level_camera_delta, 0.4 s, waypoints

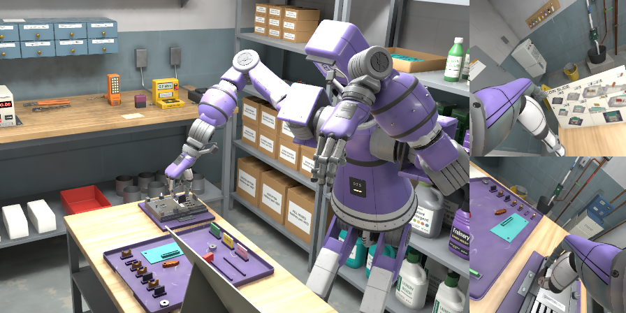R -149 732 1577, 9 99 5, -85 11 -52, 12, tips 17 28 124, 17 65 126, 6 45 63, -10 43 55. L 207 380 969, 0 100 0, 57 0 82, 96, tips 15 12 123, 21 -106 124, 4 -106 125, -13 -107 122. Base. Camera 834, 1 35 94, 100 -4 0

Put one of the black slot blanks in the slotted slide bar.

R525517556502502497488t502520494i502479493m500500500r500500500 L499500500 B500500500
